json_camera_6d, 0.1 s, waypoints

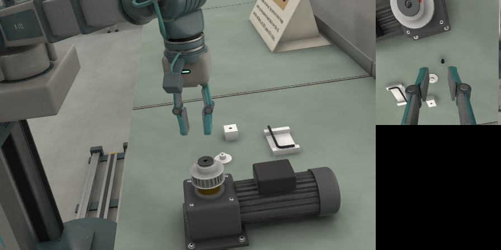R 14 -1 749, 13 87 48, -98 3 22, 29. Camera 503, -13 -87 -48
{"arm": {"position": [0.014, -0.001, 0.749], "rotation": [-0.176, 0.494, -0.851, -0.976, 0.026, 0.217], "gripper": 0.029}}

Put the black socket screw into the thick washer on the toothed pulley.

{"arm": {"position": [0.016, 0.026, 0.801], "rotation": [-0.240, 0.499, -0.833, -0.962, -0.007, 0.273], "gripper": 0.026}}
